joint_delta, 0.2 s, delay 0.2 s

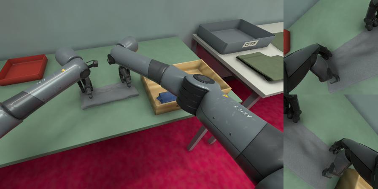R joints 78 5 -63 43 64 -73 27, 663 86 32, -34 -15 -93, 84 38 -37, 70, tips 17 4 124, 27 90 125, 6 90 124, -16 90 121. L joints 37 56 -38 101 53 -89 65, 587 270 32, -34 -16 -93, -85 -38 37, 70, tips 17 -4 124, 28 -90 124, 6 -90 124, -16 -90 121. Torso joints 583. Base. Head 0 49. Camera 128 0 536, 66 0 -75, 0 -100 0

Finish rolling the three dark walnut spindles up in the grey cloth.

R502496500492502500497514t500492500i501512499m500508500r499508500 L502499500496501499498510t500505500i501492500m500495500r500495500 B500500500 E500500
